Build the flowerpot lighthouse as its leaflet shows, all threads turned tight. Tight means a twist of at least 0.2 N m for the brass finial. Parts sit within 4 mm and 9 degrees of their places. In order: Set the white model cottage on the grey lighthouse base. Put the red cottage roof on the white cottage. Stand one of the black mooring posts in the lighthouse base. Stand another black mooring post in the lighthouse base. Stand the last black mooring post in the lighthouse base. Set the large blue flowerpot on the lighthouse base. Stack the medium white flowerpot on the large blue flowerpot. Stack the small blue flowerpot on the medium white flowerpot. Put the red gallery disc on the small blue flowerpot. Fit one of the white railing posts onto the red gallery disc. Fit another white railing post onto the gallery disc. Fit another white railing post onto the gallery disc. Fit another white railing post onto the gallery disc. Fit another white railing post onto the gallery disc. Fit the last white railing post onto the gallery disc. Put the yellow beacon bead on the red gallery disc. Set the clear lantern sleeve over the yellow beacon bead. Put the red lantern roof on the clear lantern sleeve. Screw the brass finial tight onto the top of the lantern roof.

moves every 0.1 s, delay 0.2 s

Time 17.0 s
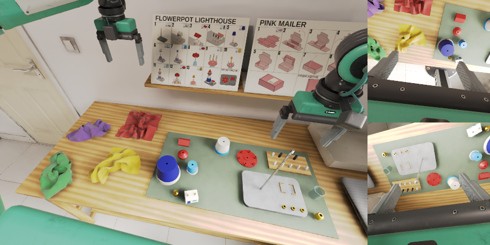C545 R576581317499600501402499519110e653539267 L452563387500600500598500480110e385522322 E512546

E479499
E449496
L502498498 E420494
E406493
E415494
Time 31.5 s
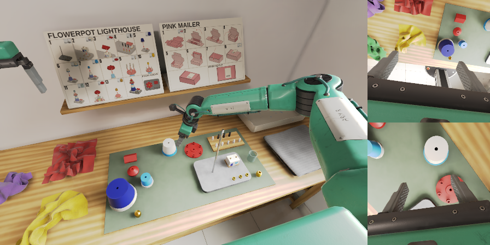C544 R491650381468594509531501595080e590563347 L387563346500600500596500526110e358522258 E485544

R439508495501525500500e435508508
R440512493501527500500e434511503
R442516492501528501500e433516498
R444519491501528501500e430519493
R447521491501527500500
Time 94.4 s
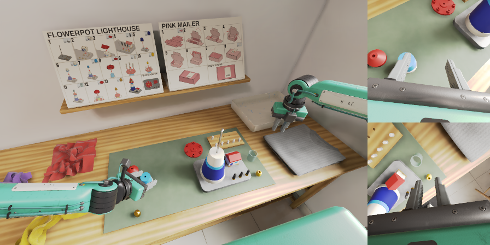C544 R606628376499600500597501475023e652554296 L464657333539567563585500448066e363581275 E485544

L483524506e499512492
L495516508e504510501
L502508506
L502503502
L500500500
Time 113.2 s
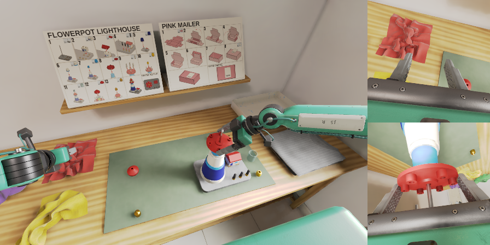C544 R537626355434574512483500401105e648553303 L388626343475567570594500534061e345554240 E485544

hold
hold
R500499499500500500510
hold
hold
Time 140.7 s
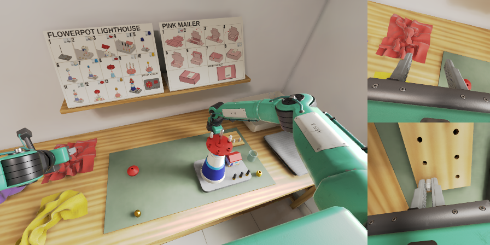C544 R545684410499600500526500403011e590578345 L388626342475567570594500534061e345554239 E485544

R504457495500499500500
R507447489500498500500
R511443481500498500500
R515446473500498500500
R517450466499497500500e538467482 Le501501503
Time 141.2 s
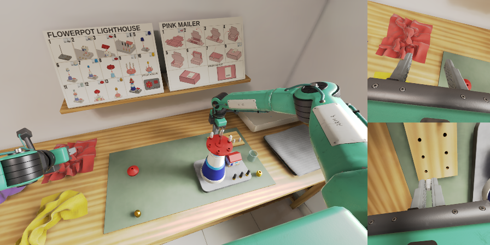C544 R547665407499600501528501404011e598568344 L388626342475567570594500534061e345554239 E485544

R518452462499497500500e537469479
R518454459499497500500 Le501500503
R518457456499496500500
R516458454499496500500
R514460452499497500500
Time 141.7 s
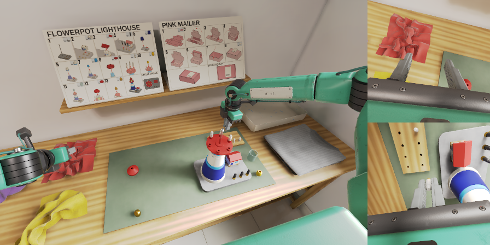C544 R556639389499600502533502406011e619550333 L388625342475567570594500534061e345554239 E485544

R510461450499497500500
R506463449499496500500
R498467448499497500500
R489471450499497500500
R480480458e499491499
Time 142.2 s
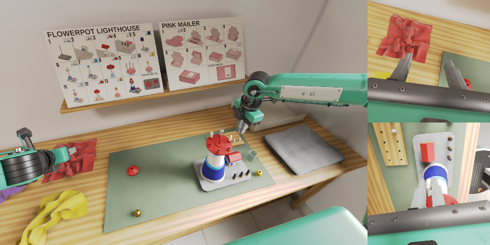C543 R560618362499600502539502408011e639545314 L388626343475567570594500534061e345553240 E485544

R474490469499498500500
R472500481
R475507490499499500500
R484512496
R492515498
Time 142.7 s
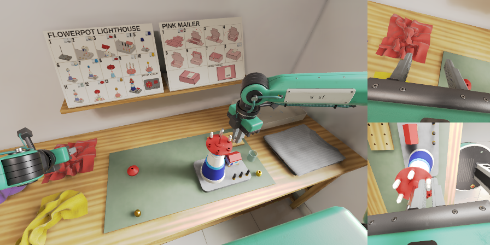C544 R549614348499600501542501409011e636541318 L388626343475567570594500534061e345553240 E485544

R498511499
R500506498
hold
hold
hold
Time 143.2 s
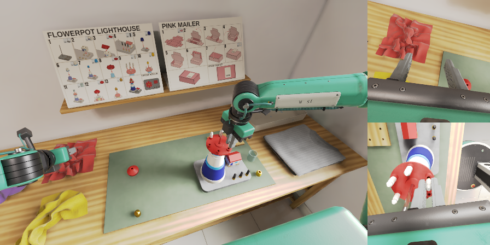C544 R546619347499600500542501409011e633543321 L388626343475567570594500534061e345553240 E485544

R501500500
R501502500
R500504499
R500505499500499500500
R500505499
R501505499
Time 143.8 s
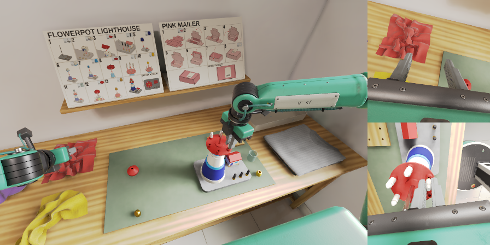C544 R546621348499600500542501409011e633543321 L388626343475567570594500534061e345553240 E485544

R501505499
R501503499
hold
hold
R500499499500500500512
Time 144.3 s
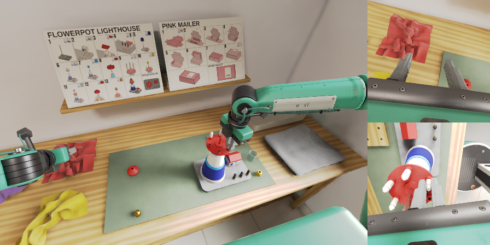C544 R546623348499600500543501410011e633544321 L388626343475567570594500534061e345553240 E485544

hold
hold
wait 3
R500486499e500492499
R501473499
R506470502
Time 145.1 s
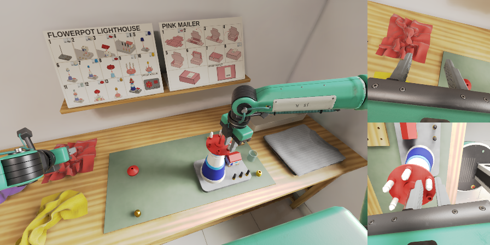C544 R546623348499600500543500410023e633544321 L388626343475567570594500534061e345553240 E485544

R513477507500499500500
R525487520500498500500
R535496533500497500503
R538508543500497500500e507506493
R535519547500497500500e500505501
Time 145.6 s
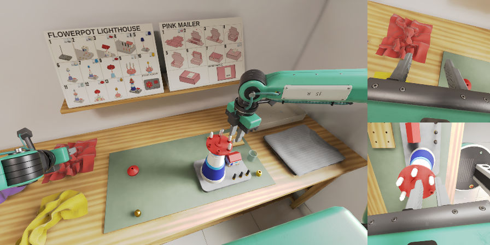C543 R552612352499600500544501410023e637542317 L388626343475567570594500534061e345553240 E485544

R528528548501497500500
R523534546
R519538545501498499500
R516542543
R513547540
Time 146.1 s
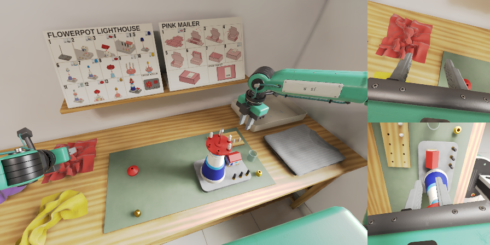C544 R568622376498600500549501413026e637546317 L388626343475567570594500534061e345553240 E485544

R510550537501499500500e474518526
R508552532e472521526
R505555528e471524523
R503558522e471530521
R501557516e472532518
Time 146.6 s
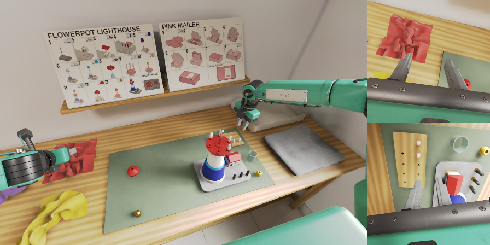C544 R574647397499600500550500414026e626554328 L388626343474567570594500534061e345554240 E485544

R500548508
R500536502501499500500
R499519500
R499508499
R499502499
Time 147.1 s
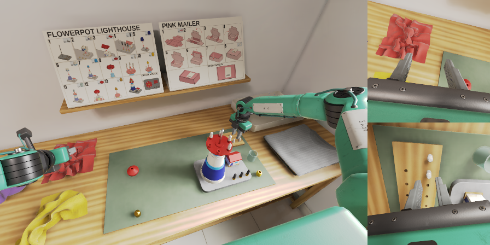C544 R576674404499600500551500414026e614569336 L388626342475567570594500534061e345553239 E485544

hold
hold
hold
R499507498
R499515498
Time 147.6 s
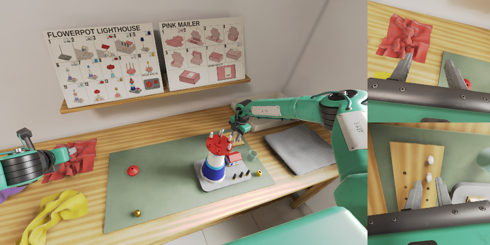C544 R576676405499600500551501414026e614569336 L388626342475567570594500534061e345553239 E485544

R500518499
R501515500
R500510499
hold
R500500499
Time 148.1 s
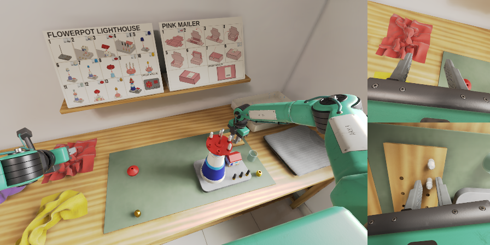C544 R576683405499600500551501414026e611573337 L388626342475567570594500534061e345553239 E485544

R500499499501501500474
hold
R500499499500500500500
hold
hold
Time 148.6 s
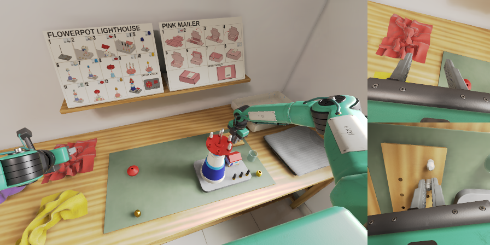C544 R575684405499600501550501414011e611574337 L388626342475567570594500534061e345553240 E485544

hold
R500486499
R499470499
R494452497
R486443492
R477440488e508467498
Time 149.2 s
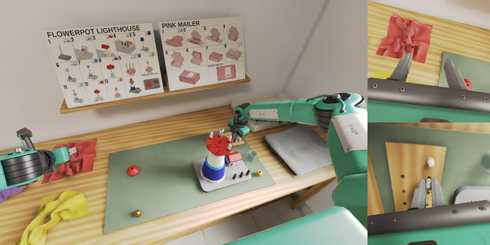C544 R575676404499600501551501414011e615568335 L388626342475567570594500534061e345553239 E485544

R470442485e504469499
R464445483e499473501
R462447481e496475502
R460451478
R459452475
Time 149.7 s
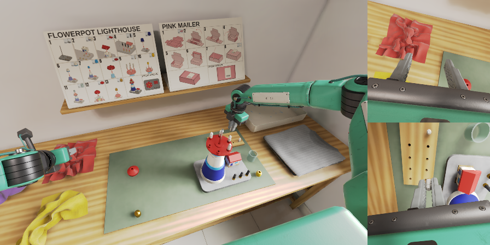C544 R563650399499600501551501414011e618555334 L388627342475567570594500534061e345554240 E485544

R458453474
R458456471
R457458468e486478505
R458461464e483478506
R462467458e486480504
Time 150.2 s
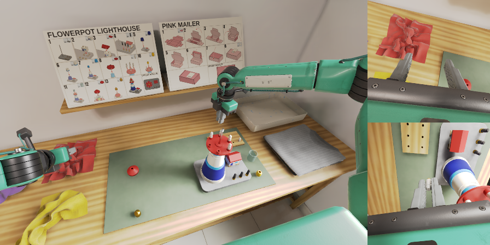C544 R539622384499600501551501414011e614540335 L388626342475567570594500534061e345553240 E485544

R468474452
R481488451
R495501455
R507513464
R514518474
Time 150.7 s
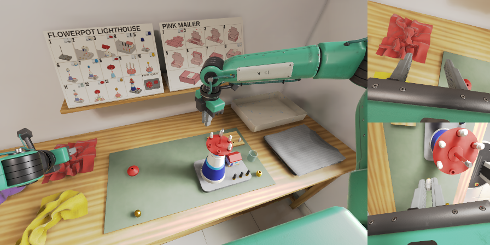C544 R524610364499600501551501414011e611533336 L388626343475567570594500534061e345553240 E485544

R513519485
R509516492
R504511496
R501505498e496501502
R500502499e496499502
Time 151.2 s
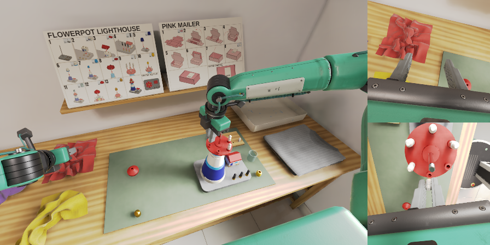C544 R528618352499600500551501414011e616537333 L388626343475567570594500534061e345553240 E485544

Re498498501
hold
hold
hold
R501500499
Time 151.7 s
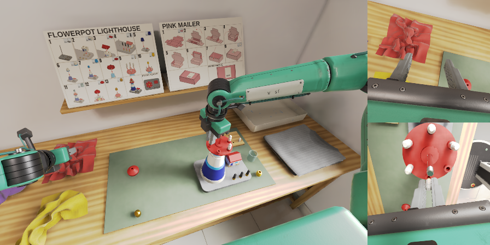C544 R528620352499600500551501414011e616537333 L388626343475567570594500534061e345553240 E485544

R501502499
R501505499
R501505499
R500505499
R500505499
R500505500
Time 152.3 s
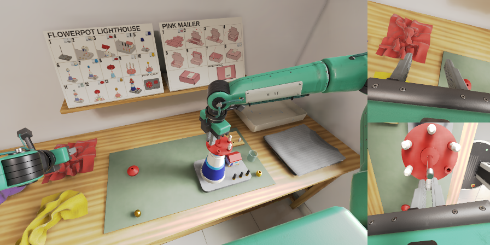C544 R528621352499600500551501414011e616538334 L388626343475567570594500534061e345553240 E485544

hold
R501500499
hold
hold
R500499499500500500512
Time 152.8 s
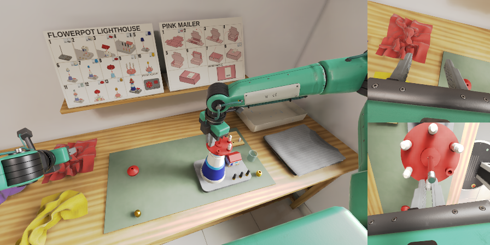C544 R528623352499600500551501414011e615539334 L388626343475567570594500534061e345553240 E485544

hold
hold
hold
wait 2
R501485499
R500471501
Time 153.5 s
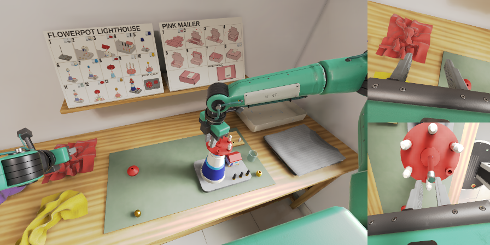C544 R528623352499600500551501414023e615539334 L388626343475567570594500534061e345553240 E485544

R498466508
R496471518
R499480535
R506492550500500500503e490499506
R517507555e494506505
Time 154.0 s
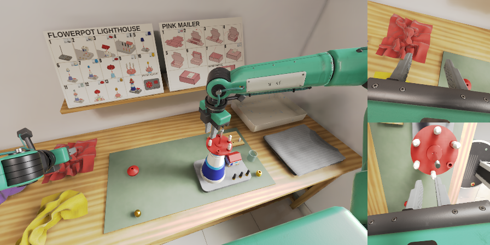C543 R527610358499600500551501414023e614534334 L388626343475567570594500534061e345553240 E485544

R528519552e500512503
R537529545
R542534539
R544539533
R545541529
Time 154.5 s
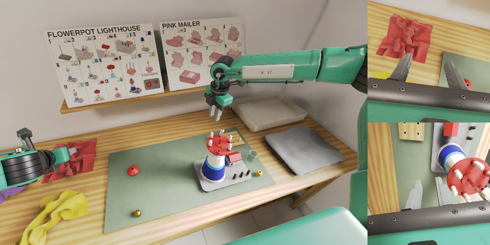C544 R537616382499600500551500414026e615538334 L388626342475567570594500534061e345553239 E485544

R545543525
R545544522
R545545519e502519500
R544546517e500520501
R542547515
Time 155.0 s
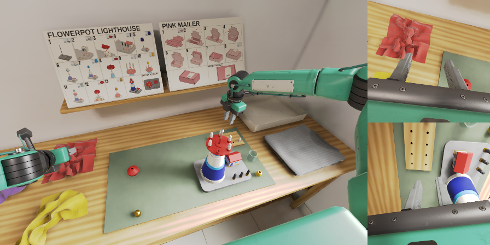C544 R559638398499600500551501414026e619550333 L388626342475567570594500534061e345553240 E485544

R539547512
R533544509
R526540506
R516535503
R507529501
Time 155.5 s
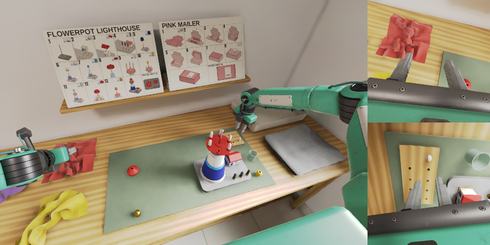C544 R580662406499600500551501414026e619562333 L388625342475567570594500534061e345553239 E485544

R502518500
R500508499
hold
hold
hold
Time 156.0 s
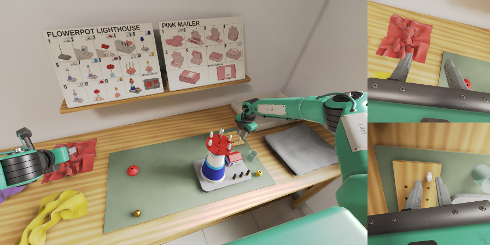C544 R584675407499600500551501414026e616570334 L388626342475567570594500534061e345553239 E485544

R500507498
R500515498500500499500
R500518498
R500515500
R500510499
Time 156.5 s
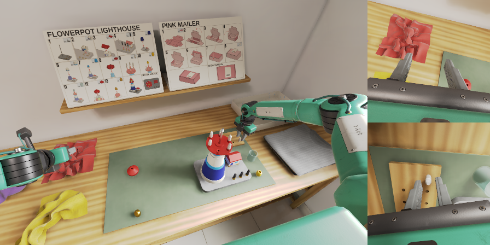C544 R584681407500600500551500414026e614573335 L388626342475567570594500534061e345553239 E485544

R500503499
hold
R500499499500500500474
hold
hold
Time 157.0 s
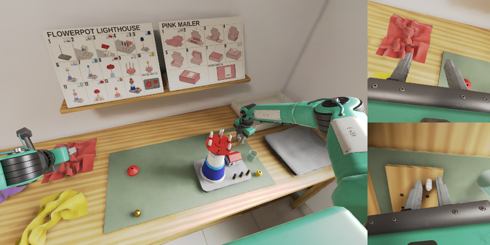C544 R584683407500600500551501414026e613575336 L388626342475567570594500534061e345553239 E485544

hold
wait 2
R500487499
R500474497
R499463491
R496459482e519471491
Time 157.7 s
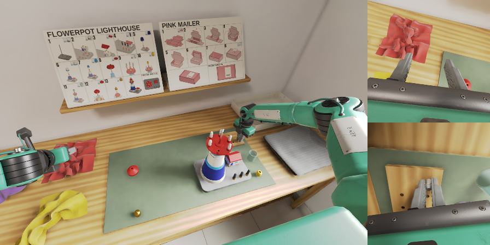C544 R584682407500600500551500414011e613574335 L388626342475567570594500534061e345553239 E485544

R493455470
R491453460
R489454454
R487455452
R486457452
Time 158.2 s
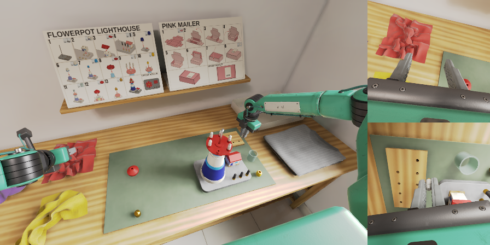C544 R582661396500600501551501414011e627559328 L388626342475567570594500534061e345553239 E485544

R484458452
R482458451
R480459451e514490481
R478460452e512490484
R476461452e506491490
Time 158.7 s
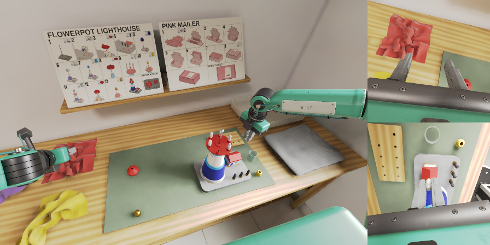C544 R573636369500600501551501414011e642550311 L388626343475567570594500534061e345554240 E485544

R472462453
R468465456
R461468462
R456475470
R454487484e468481535
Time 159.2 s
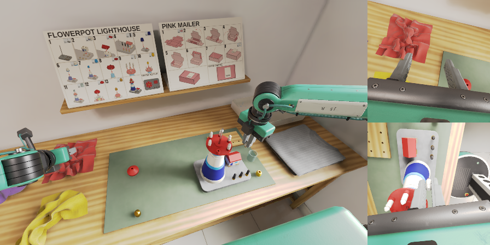C543 R559617345500600501551501414011e643545310 L388626343475567570594500534061e345553240 E485544

R458498499e464484536
R467506509e469491530
R477511513
R487513510
R494512505
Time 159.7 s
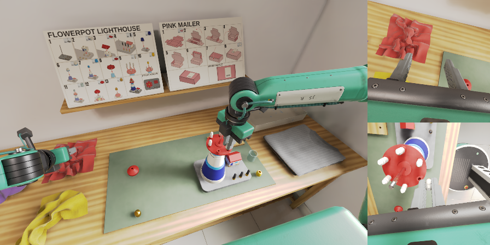C544 R540614341500600500551500414011e630539324 L388626343475567570594500534061e345553240 E485544

R498508502
R500505500
hold
R501500499
hold
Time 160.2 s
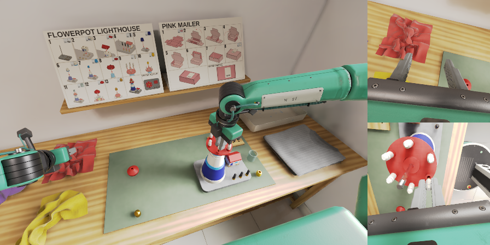C544 R536619345500600500551500414011e625541328 L388626343475567570594500534061e345553240 E485544

hold
R501500499
R500502499
R500504499
R500505499
R501505499
R501505499
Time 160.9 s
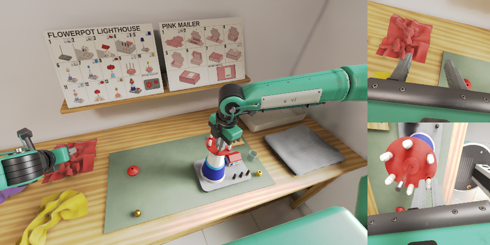C544 R536620345500600500551500414011e624541328 L388626343475567570594500534061e345553240 E485544

R501505499
R500503499500500501500
R500501499
hold
hold
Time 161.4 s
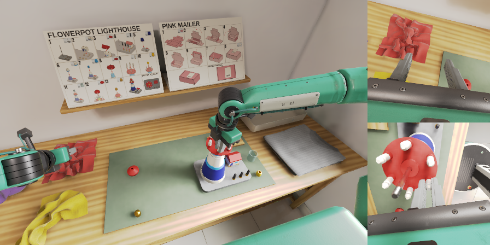C544 R536623345499600500551501414011e624542328 L388626343475567570594500534061e345553240 E485544

R501499499500500500512
hold
hold
hold
hold
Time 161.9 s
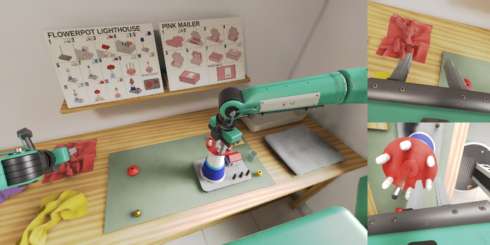C544 R536623345499600500551501414023e625543328 L388626343475567570594500534061e345553240 E485544

hold
R500485499
R501471498e503487495
R503469492500502500500e504485493
R509478483500503500500
R522492472500505500500
R538505467500507500518
